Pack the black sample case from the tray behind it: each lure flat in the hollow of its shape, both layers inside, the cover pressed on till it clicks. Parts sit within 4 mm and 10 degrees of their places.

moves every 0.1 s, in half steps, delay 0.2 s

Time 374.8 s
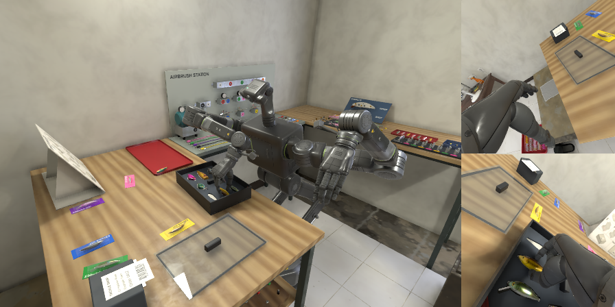C524 R493642477500600500419501442015t516525624i515565625m507545562r490543556l478542550e456580545 L574600412500600500566500575096t515512623i521394624m504394625r487393622l472396602e647599455

R497472504
R490448511m500499505r500500503l500499501
R463434529500494500500t499500500i500501500m500498507r500500504l501497503
R433436550502486502500i500499500m499499510r500497509l501497508e454476588
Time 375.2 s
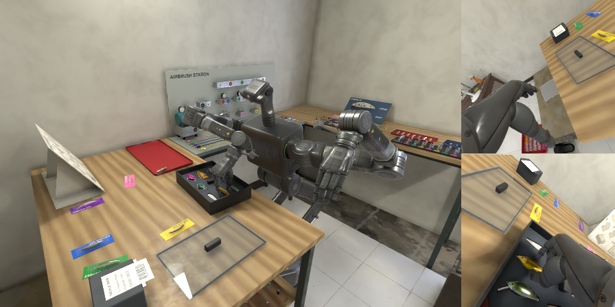C524 R493639477500600500419501442015t516526624i515567625m507545563r490543557l478542551e455578547 L574601412500600500566500575096t515512623i521394624m504394625r487393622l472396602e647599455

R409454565502472502500t499505499i500495499m499500506r500498506e437494618
R402474572502460502500t499502500i499498500m500500504r500499505e430520633
R402490572502450500500t500504499i500496499m500500501r500500501e433542643
R404492570502446502500t500499500i500501500m500500501
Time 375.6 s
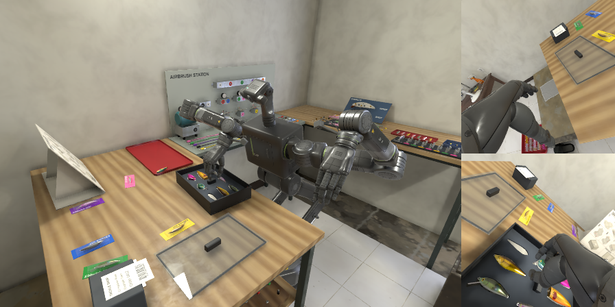C524 R479629487499600501427500432011t515528624i515565625m506544573r490540565l478539559e444577569 L574600412500600500566500575096t515512623i521394624m504394625r487393622l472396602e647600454

R406496568502442502500
R408498569502438502500
R406498568501436504500
R409500567499436504500
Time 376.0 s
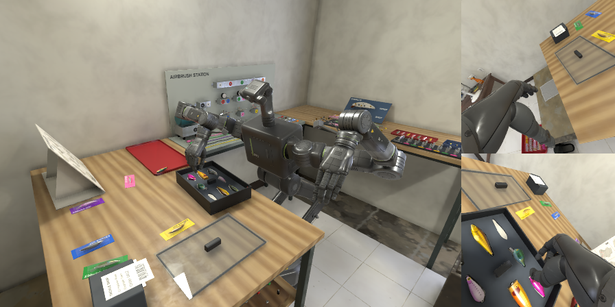C524 R458628502498600502463501407011t515528624i515566625m506544574r490540566l478539559e436589597 L574600412500600500566500575096t515512623i521394624m504394625r487393622l472396602e647600455

R411500565499436504500e505546582
R411504565499436504500e508540566
R409508567499434504500e507532546
R409514567499436504500
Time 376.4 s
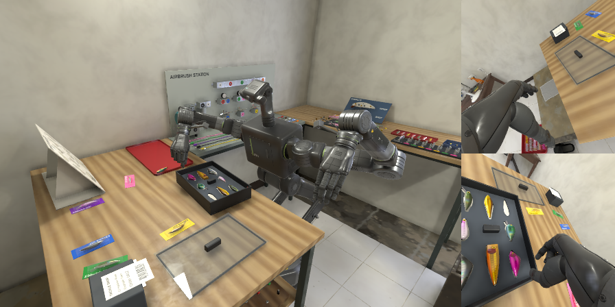C524 R439628515495600500505500400012t515528624i515566625m506544574r490540566l478539559e436599615 L574600412500600500566500575096t515512623i521394624m504394625r487393622l472396602e647599455

R408518569499438504500
R408524569499440504500
R406528568499444504500
R409532565499452504500
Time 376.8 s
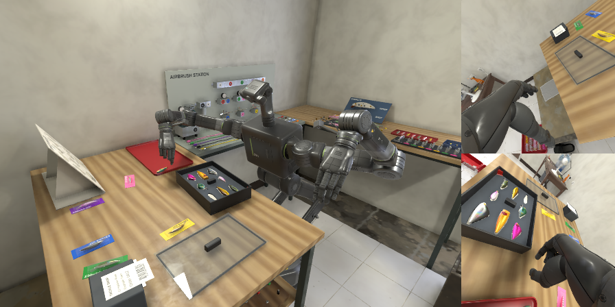C524 R423631527494600497541500409012t515528624i515566625m506544574r490540566l478539559e437605619 L574600412500600500566500575096t515512623i521394624m504394625r487393622l472396602e647600454

R422532557499462504500e495508483
R443526544500474502500e495502483
R470512524500486502500
R491502509
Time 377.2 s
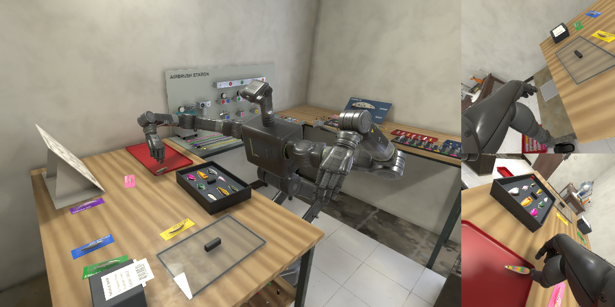C524 R406638539494600494567500426012t515528624i515566625m506544574r490540566l478539559e436607616 L574600412500600500566500575096t515512623i521394624m504394625r487393622l472396602e647600454

R500498502
hold
hold
hold
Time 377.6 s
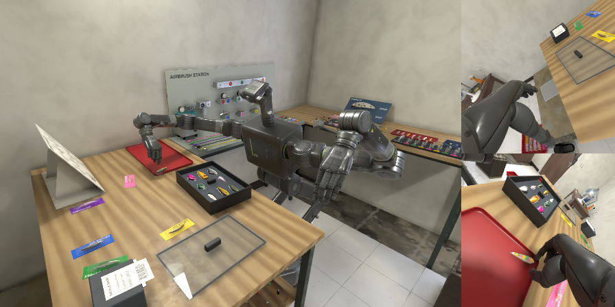C524 R404639541494600494570500428012t515528624i515566625m506544574r490540566l478539559e435607615 L574600412500600500566500575096t515512623i521394624m504394625r487393622l472396602e647600454

hold
R502498500
hold
R500498500
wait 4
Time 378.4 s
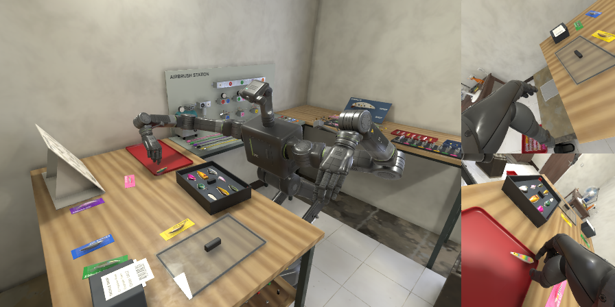C524 R404639541493600494570500428012t515528624i515566625m506544574r490540566l478539559e435607615 L574600412500600500566500575096t515512623i521394624m504394625r487393622l472396602e647600454

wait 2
R514510498505486497500
R525524496507472493500
R529538496509468491500
R521542497509474493500
R512538500
